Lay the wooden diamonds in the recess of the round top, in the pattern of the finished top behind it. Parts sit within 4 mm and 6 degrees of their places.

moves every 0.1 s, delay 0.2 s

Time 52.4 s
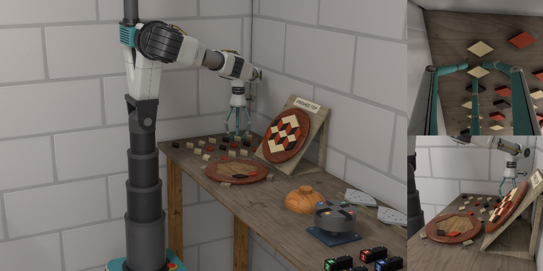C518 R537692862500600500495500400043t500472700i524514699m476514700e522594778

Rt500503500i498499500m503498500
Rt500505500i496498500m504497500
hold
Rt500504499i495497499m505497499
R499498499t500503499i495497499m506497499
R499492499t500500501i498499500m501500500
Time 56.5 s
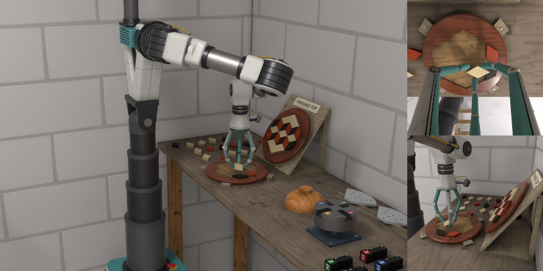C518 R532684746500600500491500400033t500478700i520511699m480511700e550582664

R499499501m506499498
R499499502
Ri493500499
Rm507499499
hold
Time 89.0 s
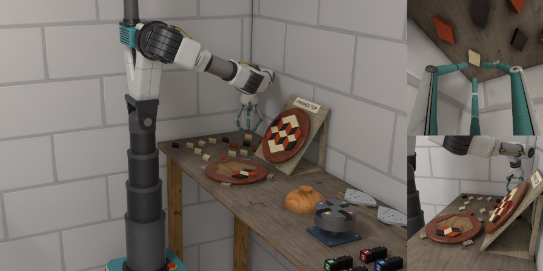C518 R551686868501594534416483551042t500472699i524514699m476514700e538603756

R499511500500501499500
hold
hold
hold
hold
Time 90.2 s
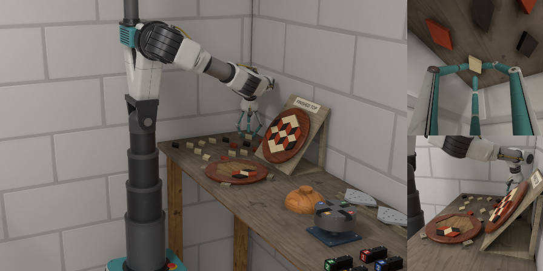C518 R551692868502594534416483552034t500476699i521513699m481511699e536605757

R498477497
R496473490i497496499
R490477474i497495499
R484485457
R479492444
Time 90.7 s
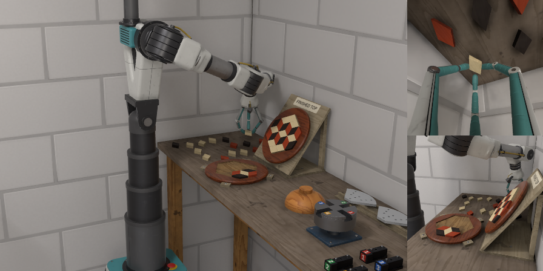C518 R551686868502594534416483552029t500477699i519513699m485508698e538603755

R475495438
R473497436
R472498436499501501500
R473498436
R475498435
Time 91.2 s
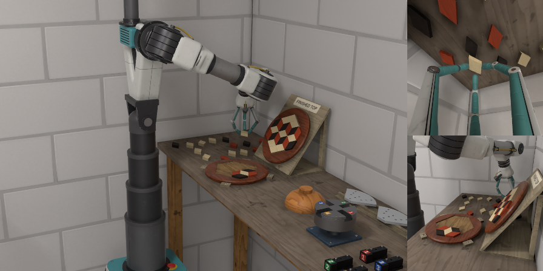C518 R544682847503594535416483552029t500477699i520513699m485508698e548604733

R479498434
R483498433
R489498433
R494498432e499491433
R500498432500501500500e496487431
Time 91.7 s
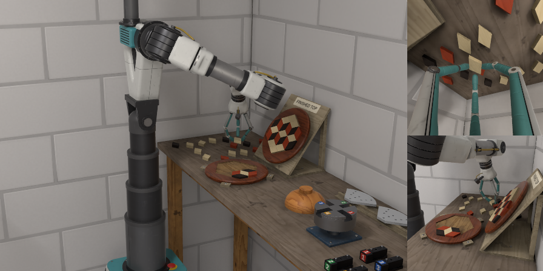C518 R535682820503594534417483553029t500477699i520513699m485508698e552605709

R505498432
R509498433
R513497434
R515497435
R517497435e478475434
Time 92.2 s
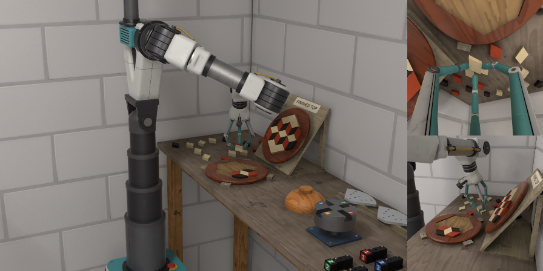C518 R535681796503594535417483554029t500477699i520513699m485508698e550601681

R516498436499501501500e476473437
R515498439e474473442
R511499447
R508501456
R505504471
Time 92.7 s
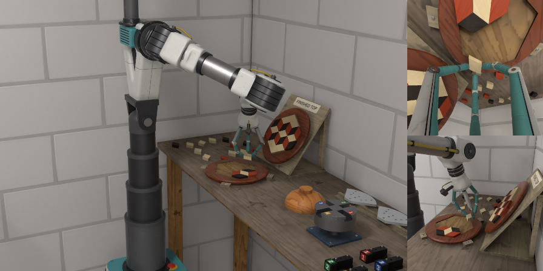C518 R543681767503594534418483554029t500477699i520513699m485508698e542592655

R503506484i497494499
R501506493
hold
hold
R498500501
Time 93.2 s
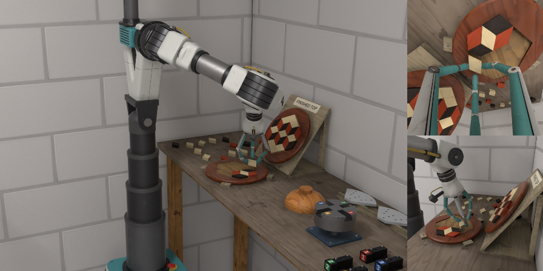C518 R545682754503594534418483555029t500477699i520512699m485508698e536588646

hold
hold
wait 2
R499503502499501500500
R499506503
R499508503499501500500
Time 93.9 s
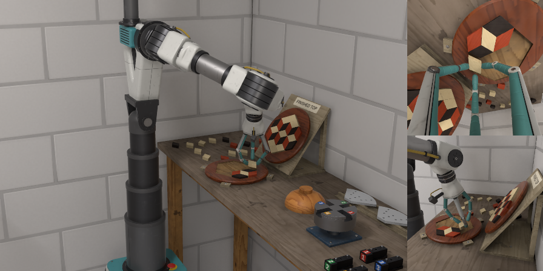C518 R545683754503594534418483555029t500477699i521512699m485508698e536588646

R499508501
R499507500i495496499
R498506499
R498505500
R499505500
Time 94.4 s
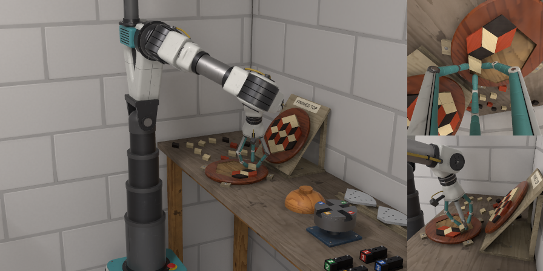C518 R546686755503594533419483556029t500477699i520512699m485508698e536590647

hold
hold
R499500500
hold
hold
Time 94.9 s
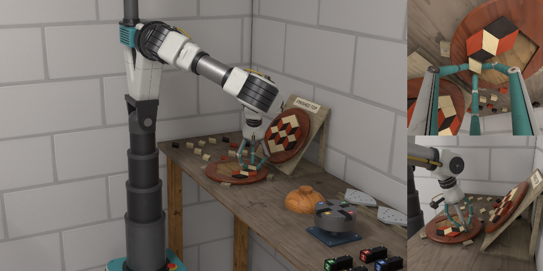C518 R546688754503594533419483556029t500477699i520512699m485508698e536590647

Rt500501500i498497499
Rt500499500i500499500
Ri501500500m499501500
Rt500498500i501501500m498501500
Rt500497500i502501500m497502500
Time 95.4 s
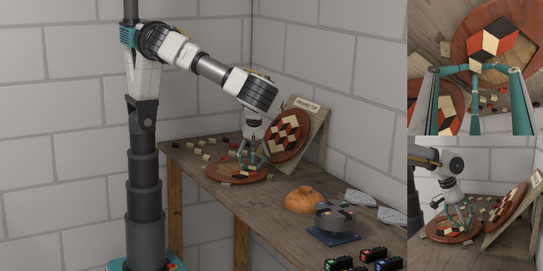C518 R546688754503594533419483556029t500478699i520513699m485508698e536590647

R499499500t500495500m497502500
Rt500495501i502501500m498501500
Rt500495501i501500500
R499496501
R499492501t500496501
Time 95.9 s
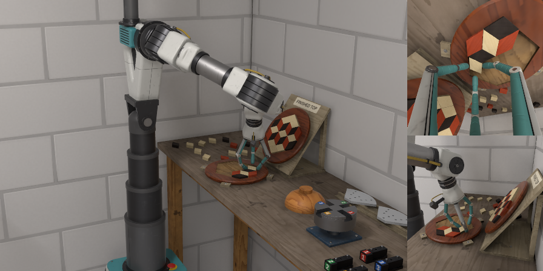C518 R546688754503594533419483556036t500475698i523515700m482511698e536590647

R499489501t500497501
R498490501t500501500m496502501
R498493501m495503501
hold
Rm497502501
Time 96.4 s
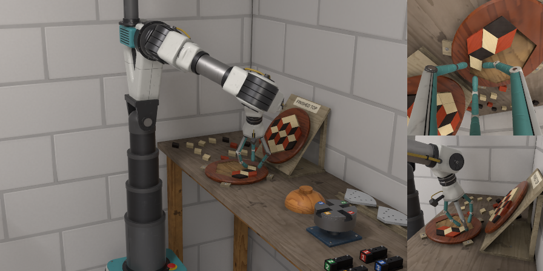C518 R546686754503594533419483556039t500471699i524515700m481511698e536589647

Ri501499500
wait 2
R499497500499502499500
R498495501498504499500
R497494502496508497500
R497495502493512496500
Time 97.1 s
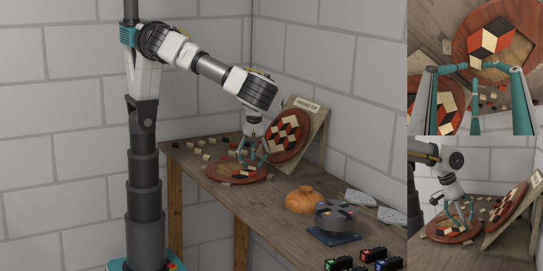C518 R546685754503594533419483556043t500472699i524514700m476514699e536589646

R497496503491516495500e512505517
R496496503490519494500e514508522
R496497503490521494500e515510527
R496497503490521493500
R496498503490521493500
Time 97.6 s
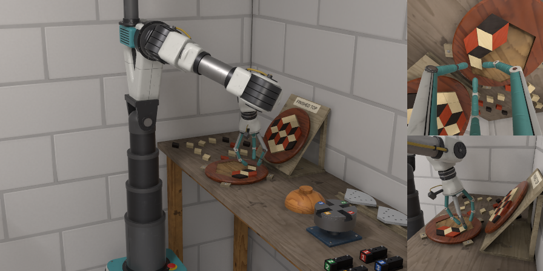C518 R546684754513596523429493570043t500472699i524514700m476514699e540591652

R496498503490520493500
R497499503491518494500
R497499503492515495500
R498501502
R498504501497506498500
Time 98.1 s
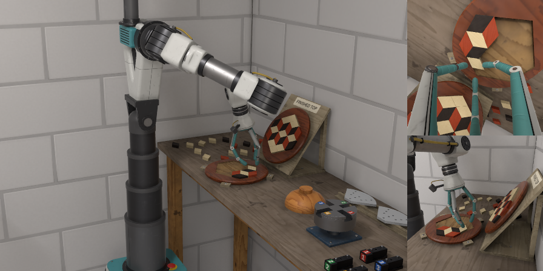C518 R545683754525597505451508587043t500472699i524514700m476514699e545597665

R499509500
R499513500
R501510500
R502506499
R503501499
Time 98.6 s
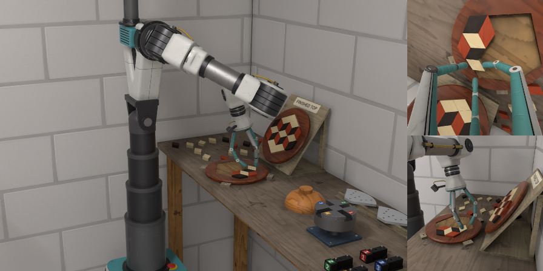C518 R545686754528596498460514591043t500472699i524514700m476514699e546601671

R502500499
R502499500
R501499500
hold
hold
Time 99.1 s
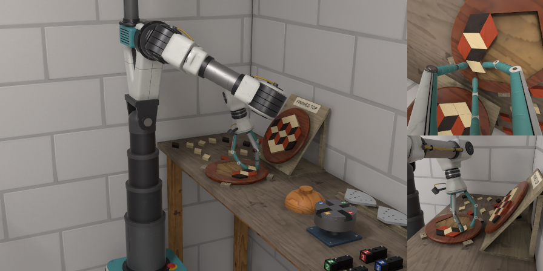C518 R547688753528596498460514591043t500472699i524514700m476514699e546601670

hold
R497498501
R495496501
R495491501
R495486502500499500500e503492499
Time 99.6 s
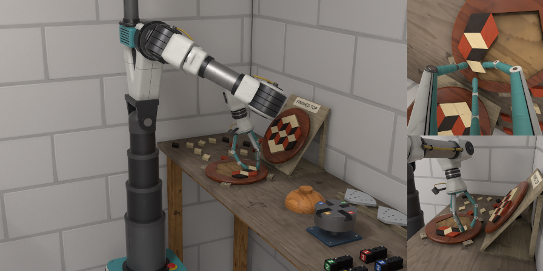C518 R547688753528596498460514591043t500472699i525514700m476514699e546601670

R496484507499497500500
R496486514499493501500
R494491525498487502500
R493495534498483503500
R491497541497479503500
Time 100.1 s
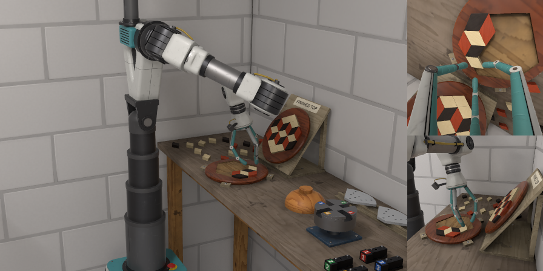C518 R545683756528596498456514589043t500472699i525514700m476514699e548599672

R491498545497478504500
R491498547497477504500e511500539
R491499547497477504500e510498540
R491499547497476504500
R491498547497476504500
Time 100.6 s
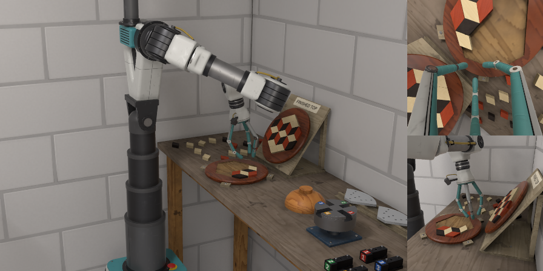C518 R542682772522597502432515571043t500472699i525514700m476514699e552601686

R491499547497476504500
R491498547498476504500
R491499547498477504500
R491499547498477504500
R491498548497476504500
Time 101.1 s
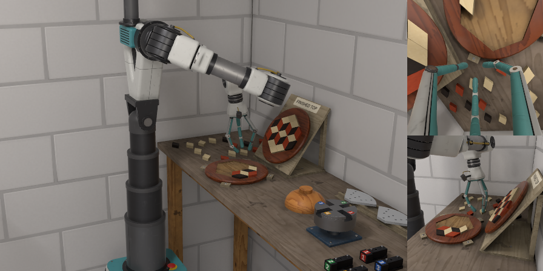C518 R538682791516599504411513544043t500472699i525514700m476514699e554600703

R491498548497476504500
R490498548497476504500
R490499548498477504500
R491499548498477504500
R491499548498477504500
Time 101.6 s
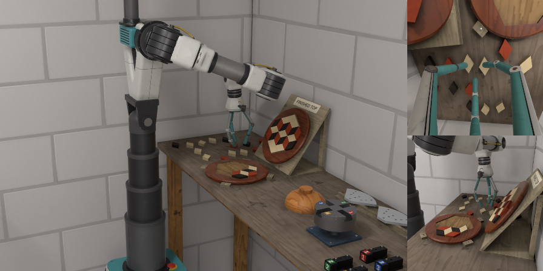C518 R534682810508600503401508512043t500472699i525514700m476514699e553600722

R491499547498477504500
R491499544498478503500
R492501539498480503500
R493503532498484502500
R495505522499490501500
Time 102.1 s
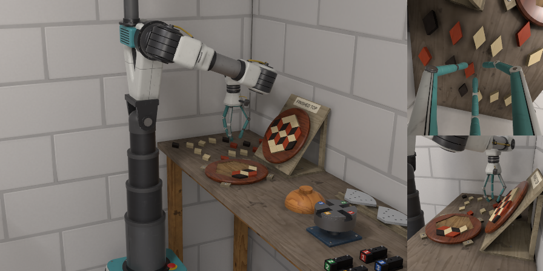C518 R531682829502600501402502481043t500472699i525514700m476514699e548599740

R497507512500494501500
R498506505
R499505502
R499502501
hold
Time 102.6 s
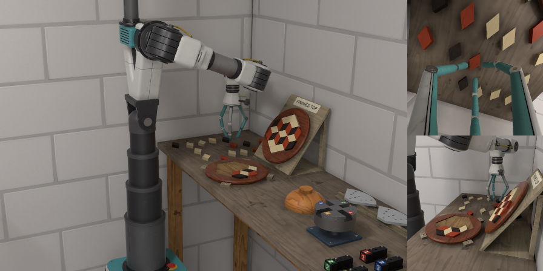C518 R529685836500600500405500469043t500472699i525514700m476514699e544599749

hold
R499510501
R500519501
R500523501
R499518501
R499511501
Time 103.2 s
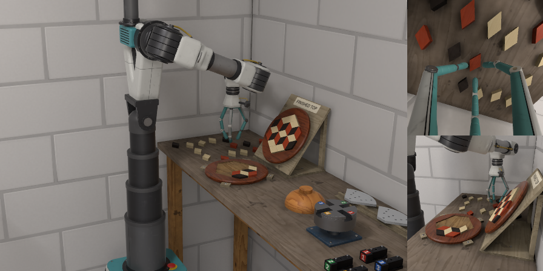C518 R530688836500600500405500469043t500472699i525514700m476514699e543600749

hold
hold
hold
hold
Rt500504500i495498500m504498500
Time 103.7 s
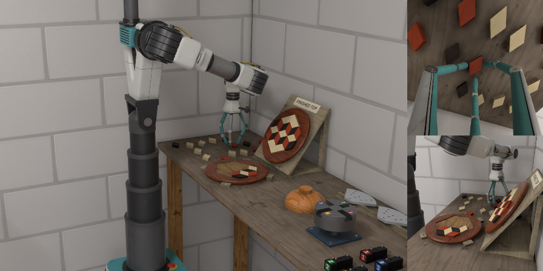C518 R530693836500600500405500469043t500472699i525514700m476514699e542603750

hold
Rt500504500i496498500m504498500
Rt500503499i495497498m505497499
R499495500t500503499i495496498
R499489500t500504499i494496498m504498499
R499481499500501499500i496496499
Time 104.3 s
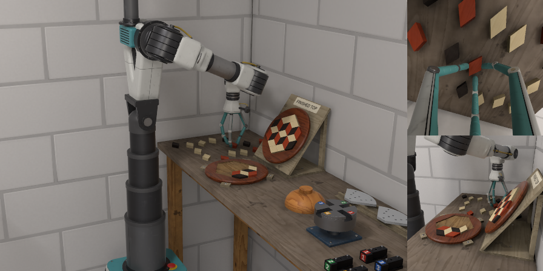C518 R530693836500600500405500469032t500476699i520512699m482511699e542603750

R498474497500502499500
R499473486500506500500i497495499
R500478468500512500500
R500486451500517500500
R500493440499520500500
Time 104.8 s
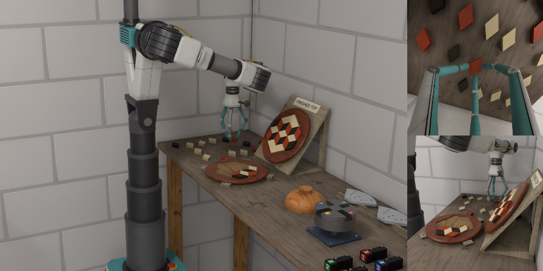C518 R530685834500600500404500472030t500477699i519512699m484509698e544600748

R500496436499521501500
R500498434499521501500
R500498434499521500500
R500498434499522500500
R500498435499522500500e506498436
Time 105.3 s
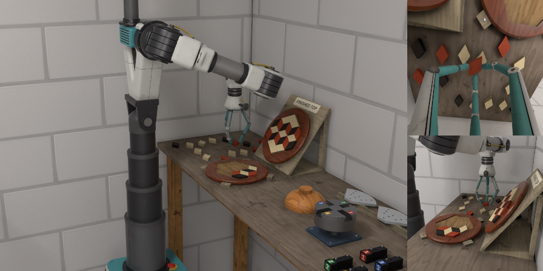C518 R531683810500600500400500499030t500477699i519512699m484509698e552600727

R500498435499522500500i497494499e503496434
R500497435499522500500e499495434
R500497435499522500500e495495432
R500498435500521501500e491494432
R499498437500521501500e488492433
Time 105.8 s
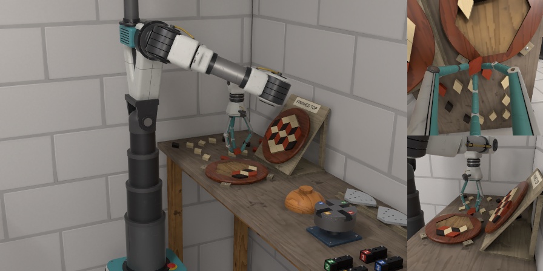C518 R531682783501600500405500530030t500477699i520512699m485509698e554600701

R499499443499519500500
R499500452499516500500
R499503465499511500500
R499505479
R499506490499503500500
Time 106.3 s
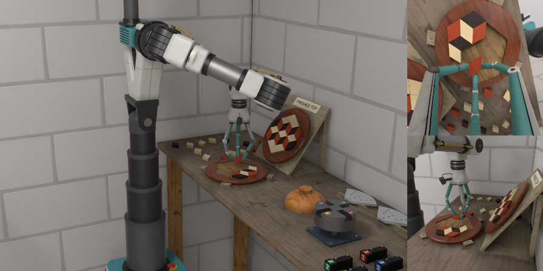C518 R532682760500600500416500554030t500477699i520512699m485509698e550597676

R499505497
hold
R499501500
hold
hold
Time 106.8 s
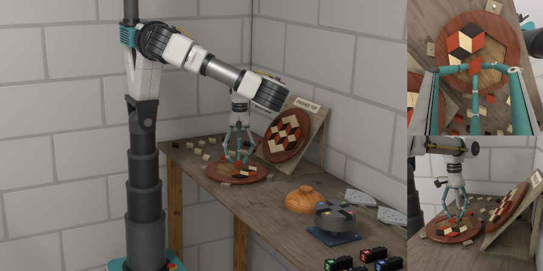C518 R532684756500600500418500557030t500477699i520512699m485509698e548597670

hold
R499503500500498501500
R498506500500497501500
R498510499
R499512500
R499511500
R499509501
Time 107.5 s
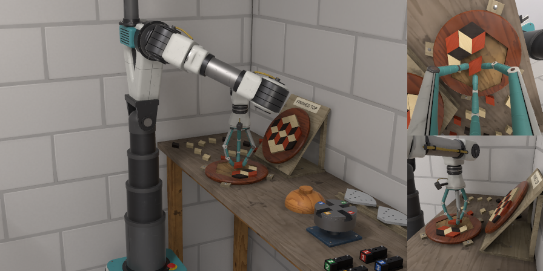C518 R532686756499600500417500555030t500477699i520512699m485509698e548598670

hold
hold
hold
hold
Rt500503500i497496499
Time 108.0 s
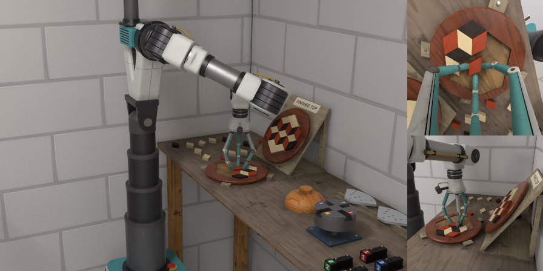C518 R532690756499600500417500555030t500477699i520512699m485509698e547599670

Rt500501500i499499500
Rt500499500i501500500m499500500
Ri501501500m499501500
Rt500498500i502501500m498501500
Rt500497500i502501500m497502500
Ri502501500
Rt500499500i502501500m495503501
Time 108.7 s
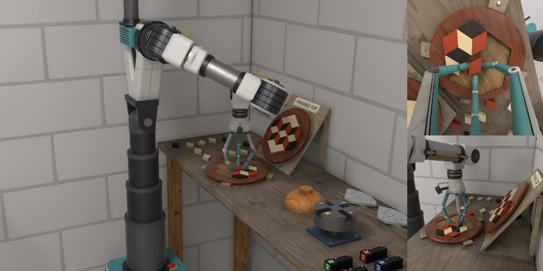C518 R532690756499600500417500555033t500475699i521513700m484510698e547599670

R498499500500500499500m495502501
R497498500502500495500m496502501
R496497499504500490500t500499500
R495496499506500486500m499501500
R495495500507500485500
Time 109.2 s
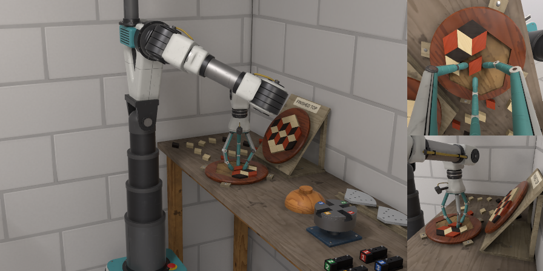C518 R532690756500600500417500555041t500473699i524514700m477513699e547599670

R495495500507500484500
R496495500507500485500e495500491
R502496499505500489500e497496490
R509497498
R513498497502500497500
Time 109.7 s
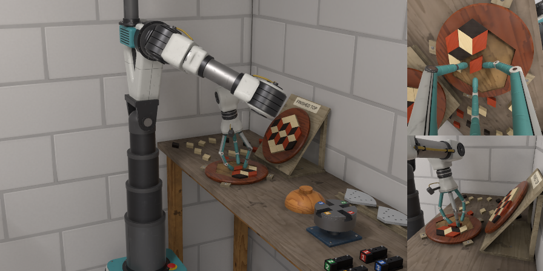C518 R532688756520598509418512556043t500472699i524514700m476514699e545600667

R513499496
R511499497
R508499498
R506499499
hold
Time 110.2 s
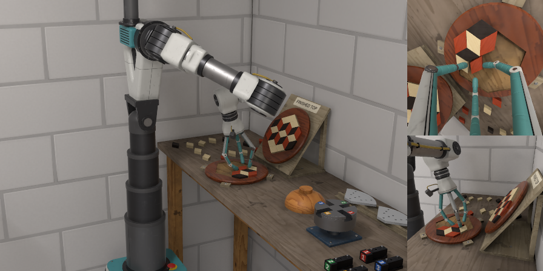C518 R537688755526596512418515556043t500472699i524514700m476514699e544598664

hold
hold
hold
R497498500
R495496501i500499499
R495491501
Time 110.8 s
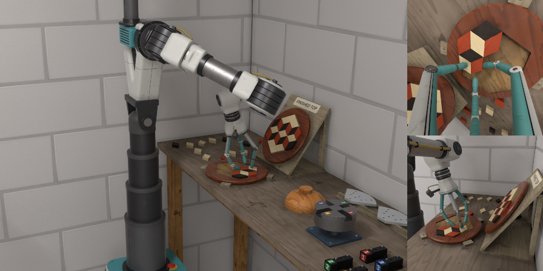C518 R538688754526596512419515556043t500472699i524515700m476514699e544597663

R495486502499499500500
R494484509499497500500
R490486519498495501500
R484491533497491502500e514506535
R478495546497488503500e517510550
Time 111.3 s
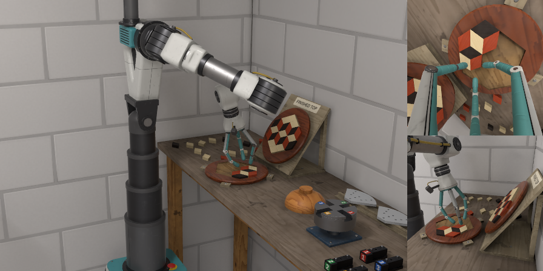C518 R537684756525596512418515555043t500472699i524514699m476514699e545596664

R474497555496486503500e517513561
R471498560496484504500e514514567
R470499562495483504500e510513570
R470499563496483504500e506511571
R470498563496483504500e502508571
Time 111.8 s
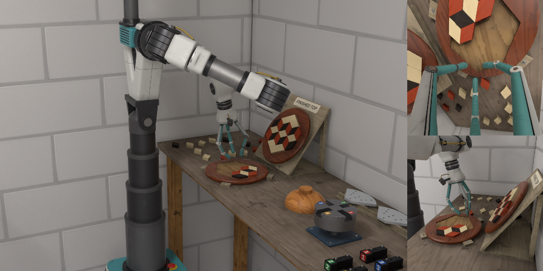C518 R528682775519598511409513538043t500472699i524514699m476514699e551601684

R470498563496483504500
R470498563496483504500
R470499563496483504500
R470499563496483503500
R470499563496483504500
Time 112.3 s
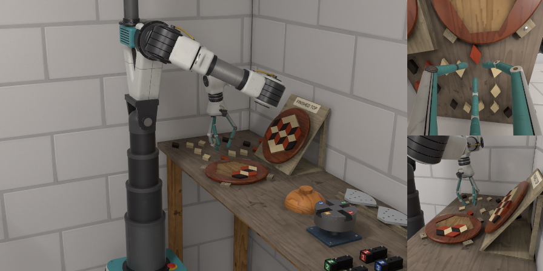C518 R515682800511599508402510515043t500472699i524514699m476514699e552605714

R470499563496483504500
R470499563496483504500
R470498562497484503500
R472499559497485503500
R475500551497487503500
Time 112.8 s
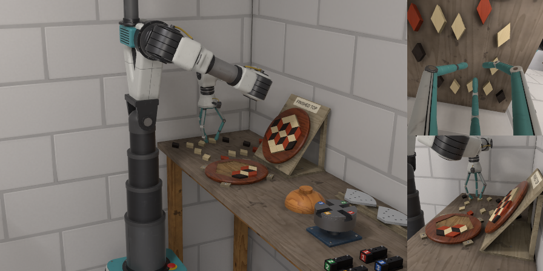C518 R503683825504600503401504491043t500472699i524514699m476514699e544606742

R480502541498489502500
R486505527499493502500
R492507515500496501500
R496507506
hold
